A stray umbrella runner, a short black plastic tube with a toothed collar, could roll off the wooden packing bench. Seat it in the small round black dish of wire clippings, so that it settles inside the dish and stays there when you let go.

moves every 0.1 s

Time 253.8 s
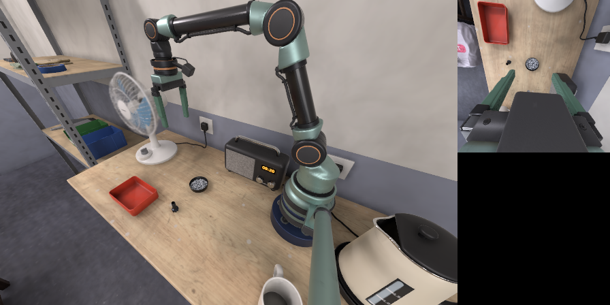C536 R456560378500600500555500584080

R500500500500500500470
R498510492
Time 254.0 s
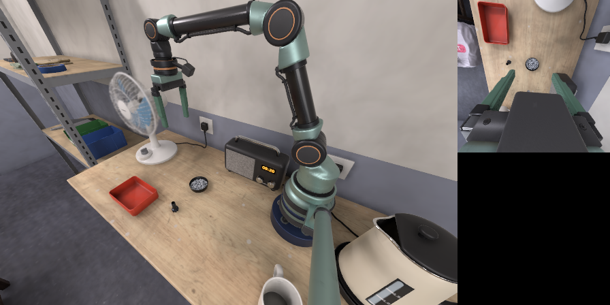C536 R456560378500600500555500584080

R496524480
R495535471
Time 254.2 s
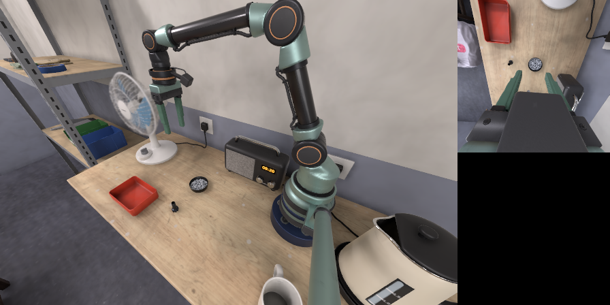C536 R455567372500600500555500584050

R494540468
R494542467500501500500
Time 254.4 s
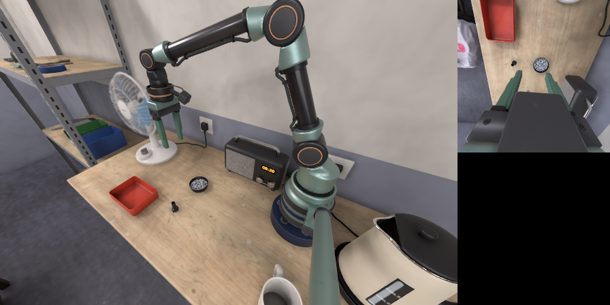C536 R454576365500600500555500584050

R495542466
R495541466
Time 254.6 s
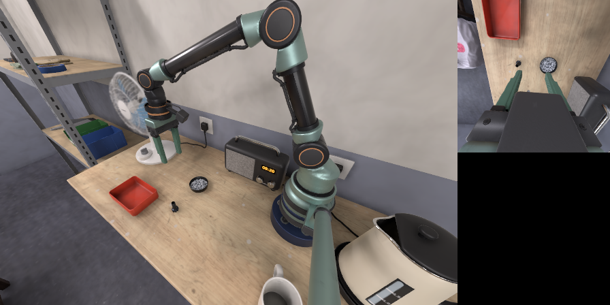C536 R453585357501600500555500583050

R495541465
R496542466
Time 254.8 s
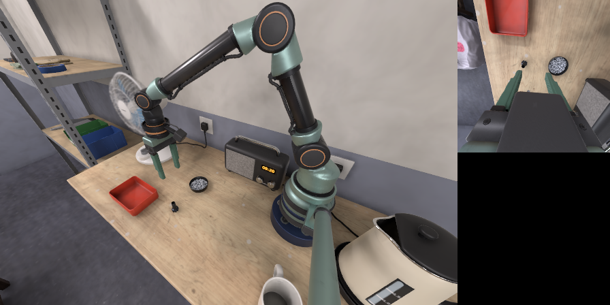C536 R452595350501600500555500583050

R497542469500499501500
R498539477
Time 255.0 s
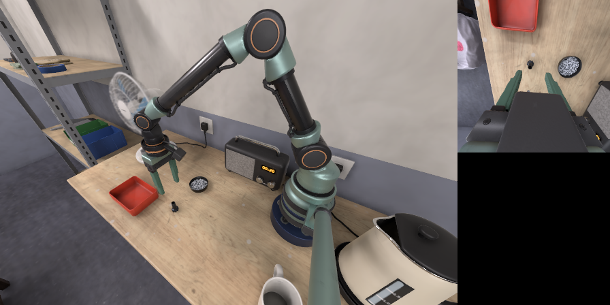C536 R451604343500600500555500584050

R499533487
R500523494
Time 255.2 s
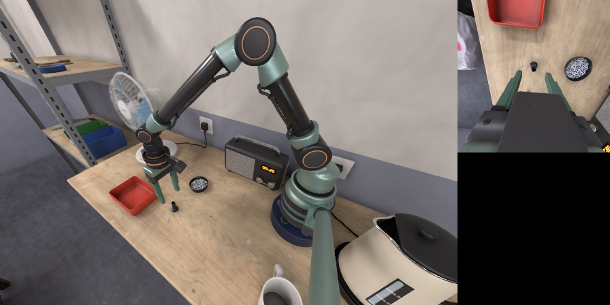C536 R451611341500600500555500584050

hold
R500501500
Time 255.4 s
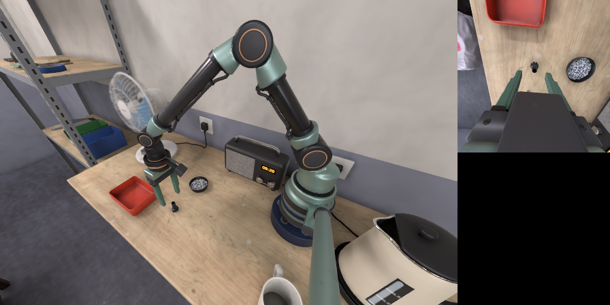C536 R451612341500600500555500584050

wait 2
R500506501
R501517501
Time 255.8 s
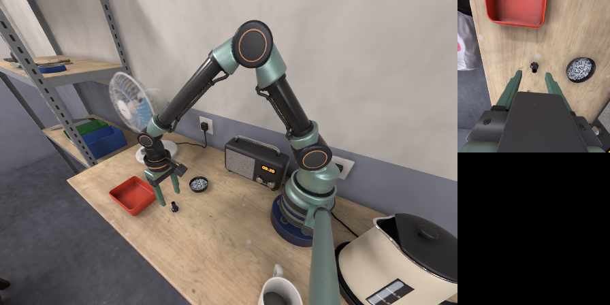C536 R451613341500600500555500584050

R501524501
R501523501500500500494
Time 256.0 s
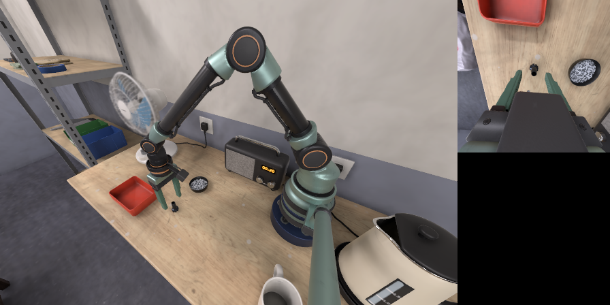C536 R452618341500600500555500584050

R500519500
R500514500
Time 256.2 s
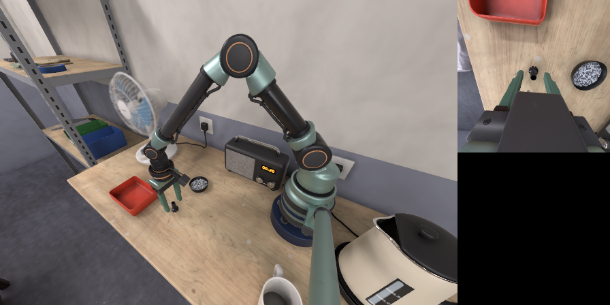C536 R452623341500600500555500584044

R500508500500500500494
R500503500
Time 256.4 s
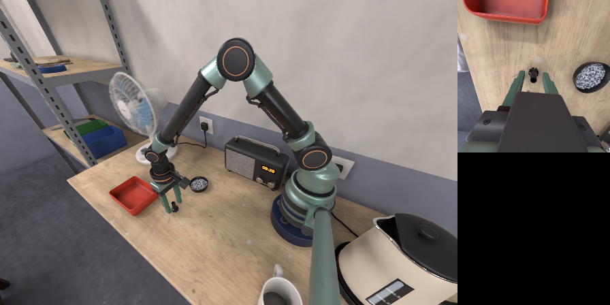C536 R452625341500600500555500584038

hold
R500500500500500500494
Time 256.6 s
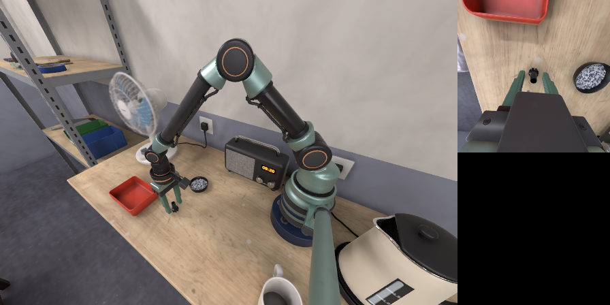C536 R452625341500600500555500584038

hold
R500500500500500500494
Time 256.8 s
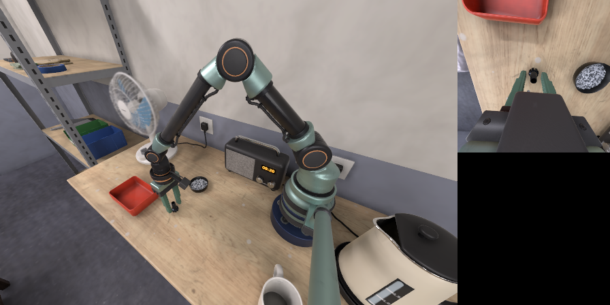C536 R452625341500600500555500584032

hold
R500500500500500500494
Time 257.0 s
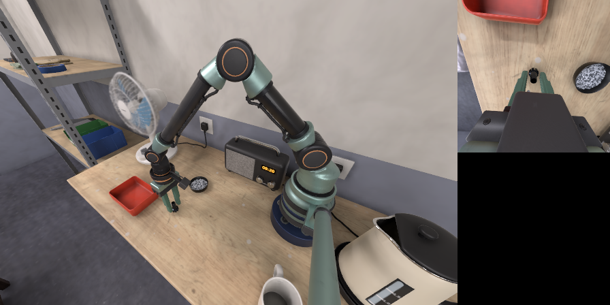C536 R452625341500600500555500584026

hold
R500500500500500500494
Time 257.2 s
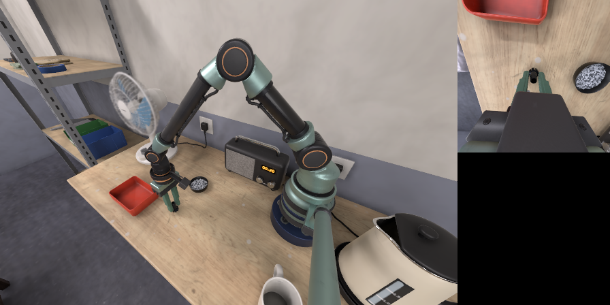C536 R452625341500600500555500584020

hold
R500500500500500500495
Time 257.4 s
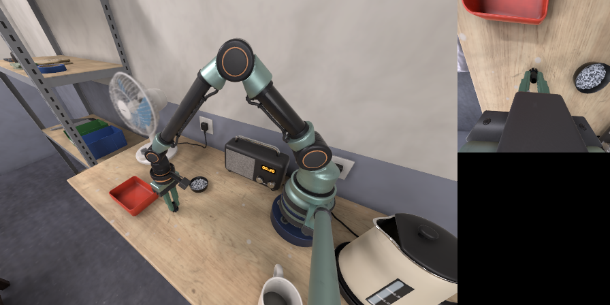C536 R452625341500600500555500584014

hold
hold
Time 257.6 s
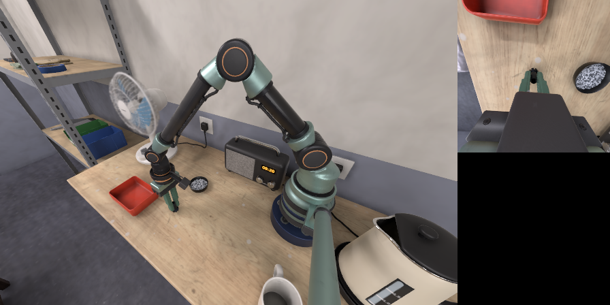C536 R452625341500600500555500584013

hold
R501487501500500500496
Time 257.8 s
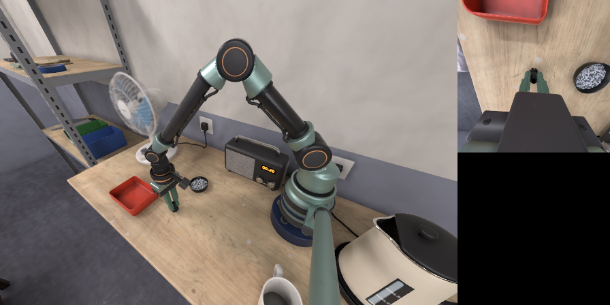C536 R452625341500600500555500584013

R502474504500500500504
R508469514500501500500
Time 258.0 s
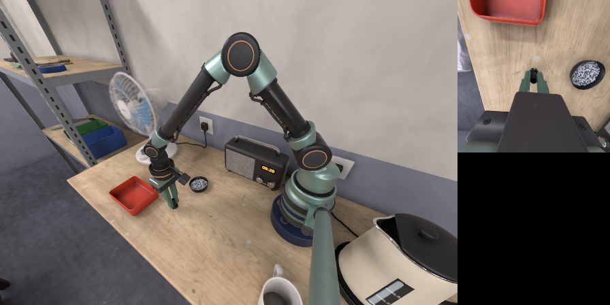C536 R452619342500600500555500584013

R515471524
R521482533
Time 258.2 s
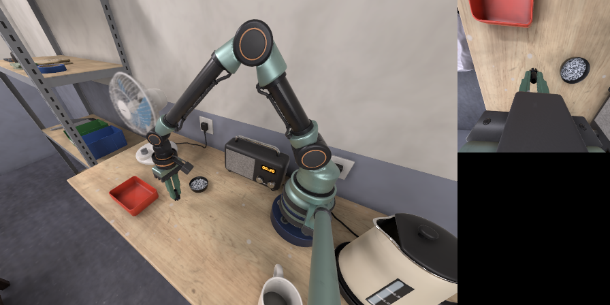C536 R455613347500600500555500583013

R524494538
R525500540
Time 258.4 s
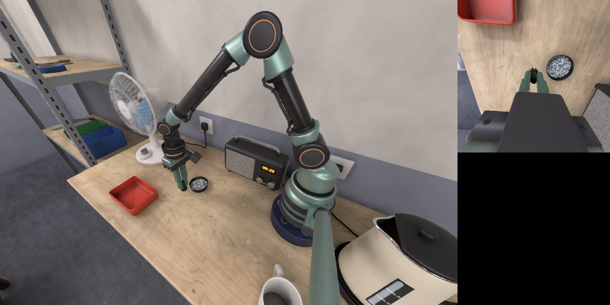C536 R461611356500600500556500583013

R523502537500499500500
R518507529
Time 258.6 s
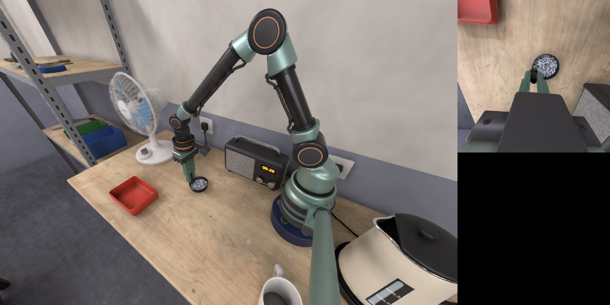C536 R466612364500600500555500584013

R512512518
R506509509
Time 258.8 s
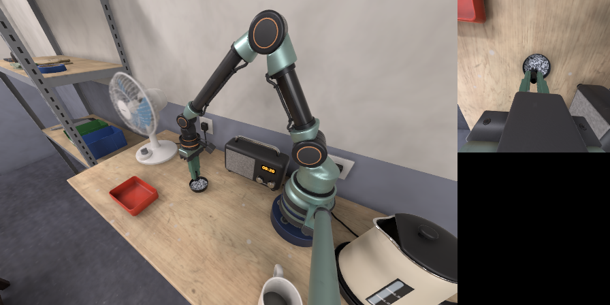C536 R468614368500600500555500584013

hold
hold
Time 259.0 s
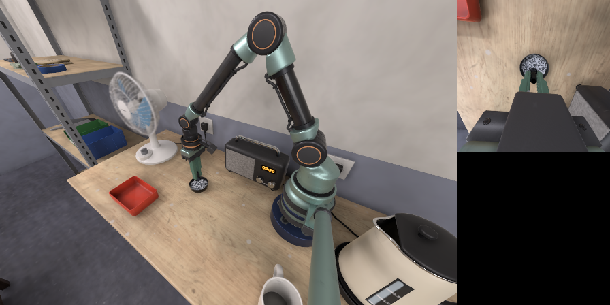C536 R469615369500600500555500584013

R500508501
R501515502
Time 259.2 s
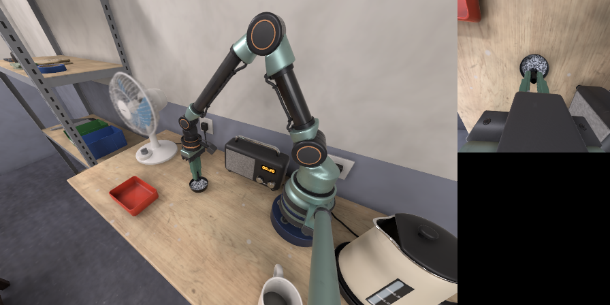C536 R469616369500600500555500584013

R501515501
R501513500
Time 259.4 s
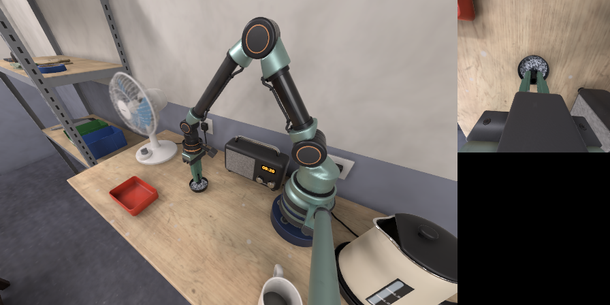C536 R469620369500600500555500584013

R500510500
R500507500
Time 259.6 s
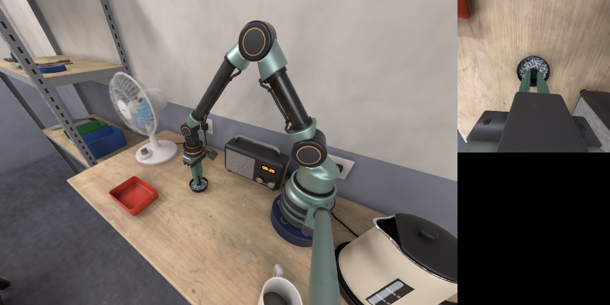C536 R469622369500600500555500584013

hold
hold
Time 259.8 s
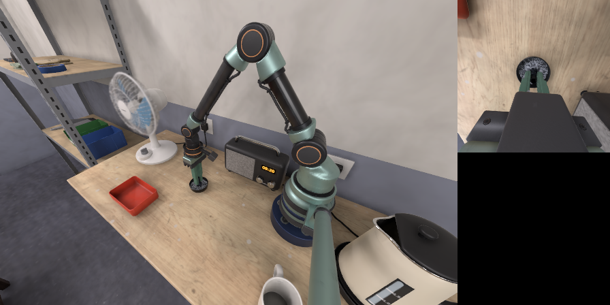C536 R469623369500600500555500584013

R500500500
hold
